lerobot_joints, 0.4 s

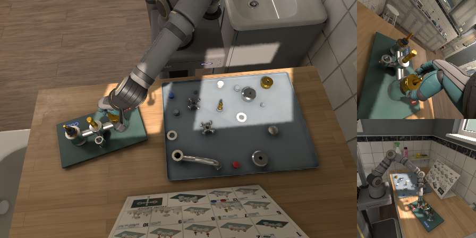R joints -32 43 -65 102 2 57 90, 410 -225 936, 0 0 -100, -45 -89 0, 34, tips 10 14 104, 19 61 105, 5 60 105. Torso joints 538. Base. Camera 747 -16 1600, -42 0 -91, 7 100 -3
{"j1.pos": -31.6, "j2.pos": 43.2, "j3.pos": -64.5, "j4.pos": 102.4, "j5.pos": 1.6, "j6.pos": 56.8, "j7.pos": 90.1, "grip.pos": 42, "thumb_x.pos": 9.8, "thumb_y.pos": 13.8, "thumb_z.pos": 104.1, "index_x.pos": 19.2, "index_y.pos": 60.9, "index_z.pos": 105.2, "middle_x.pos": 5.5, "middle_y.pos": 60.4, "middle_z.pos": 104.8, "t1.pos": 537.7, "forward.pos": 0.0, "left.pos": 0.0, "turn_left.pos": 0.0}

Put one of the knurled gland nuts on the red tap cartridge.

{"j1.pos": -12.1, "j2.pos": 59.3, "j3.pos": -61.8, "j4.pos": 73.8, "j5.pos": 19.8, "j6.pos": 95.4, "j7.pos": 122.2, "grip.pos": 43, "thumb_x.pos": 10.5, "thumb_y.pos": 12.8, "thumb_z.pos": 104.1, "index_x.pos": 18.4, "index_y.pos": 61.6, "index_z.pos": 105.5, "middle_x.pos": 5.4, "middle_y.pos": 61.0, "middle_z.pos": 104.6, "t1.pos": 537.8, "forward.pos": 0.2, "left.pos": -0.1, "turn_left.pos": 0.0}
